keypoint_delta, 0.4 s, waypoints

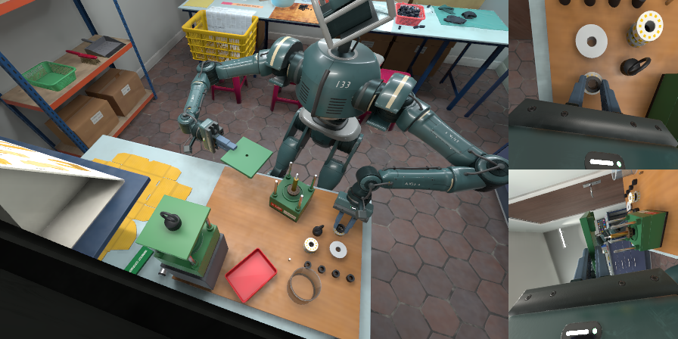R -75 568 496, 81 1 -58, -1 100 0, 9. L 296 765 305, -19 92 -35, -87 2 50, 27. Base. Camera 816, -1 81 59, 100 1 0

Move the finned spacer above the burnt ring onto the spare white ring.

R500502499501506502501487501 L501503500487500507509500493 B500500500
